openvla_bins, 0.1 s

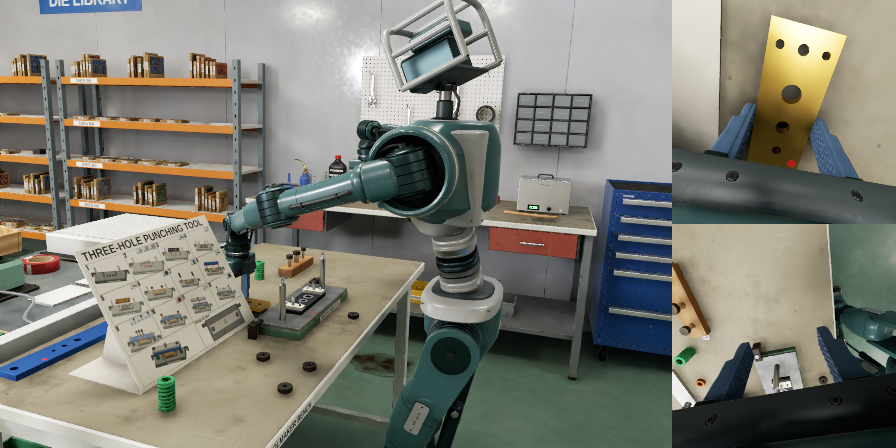R 95 -76 1764, -2 98 21, 94 9 -33, 68. L -267 203 1575, -2 98 21, 40 -18 90, 58. Base. Camera 561, 2 -98 -21

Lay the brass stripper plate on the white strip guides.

128 128 128 128 128 128 157 137 118 124 129 146 131 111 128 128 128
